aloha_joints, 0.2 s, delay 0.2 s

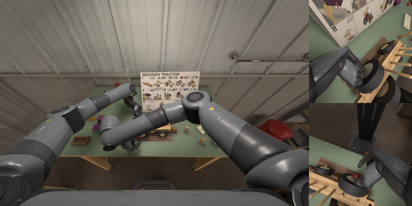R joints 75 3 -95 91 76 -89 -60, 372 99 916, 58 -38 -72, -78 1 -63, 20, tips 17 21 123, 26 71 125, 6 43 75, -13 40 67. L joints 54 32 -64 57 101 -78 18, 527 101 883, -83 -24 -50, -55 41 73, 0, tips 25 -42 81, 23 -46 123, 6 -44 75, -13 -40 67. Torso joints 776. Base. Head 0 50. Camera 127 1 1527, 64 0 -77, 0 -100 0
[0.943, 0.554, -1.109, 0.994, 1.766, -1.367, 0.320, 0.00, 0.025, -0.042, 0.081, 0.023, -0.046, 0.123, 0.006, -0.044, 0.075, -0.013, -0.040, 0.067, 1.313, 0.053, -1.664, 1.592, 1.329, -1.552, -1.043, 0.20, 0.017, 0.021, 0.123, 0.026, 0.071, 0.125, 0.006, 0.043, 0.075, -0.013, 0.040, 0.067, 0.776, 0.000, 0.000, 0.000, 0.002, 0.873]

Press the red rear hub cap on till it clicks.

[0.942, 0.554, -1.108, 0.994, 1.766, -1.367, 0.320, 0.00, 0.025, -0.043, 0.079, 0.024, -0.049, 0.124, 0.006, -0.044, 0.075, -0.013, -0.041, 0.067, 1.315, 0.055, -1.667, 1.594, 1.325, -1.545, -1.068, 0.21, 0.017, 0.021, 0.123, 0.026, 0.071, 0.125, 0.006, 0.043, 0.075, -0.013, 0.040, 0.067, 0.776, 0.000, 0.000, 0.000, 0.002, 0.874]
